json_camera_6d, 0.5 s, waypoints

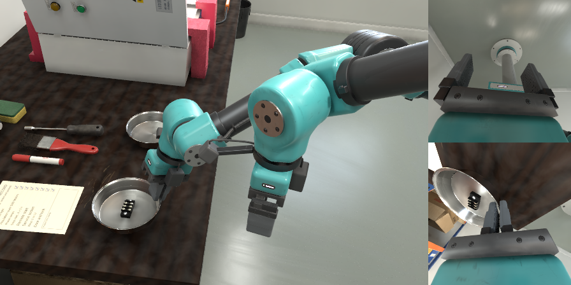R -128 112 909, -36 80 48, 82 3 58, 6. L 85 97 645, -6 76 65, 30 -61 74, 94. Camera 772, 6 -76 -65
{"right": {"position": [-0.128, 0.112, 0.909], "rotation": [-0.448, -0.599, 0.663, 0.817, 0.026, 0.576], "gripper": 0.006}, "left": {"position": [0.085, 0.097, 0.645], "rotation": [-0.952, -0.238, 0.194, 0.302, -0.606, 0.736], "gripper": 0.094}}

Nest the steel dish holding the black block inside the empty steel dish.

{"right": {"position": [-0.114, -0.021, 1.037], "rotation": [-0.063, -0.647, 0.760, 0.913, 0.271, 0.306], "gripper": 0.000}, "left": {"position": [0.085, 0.097, 0.645], "rotation": [-0.952, -0.238, 0.194, 0.302, -0.606, 0.736], "gripper": 0.094}}
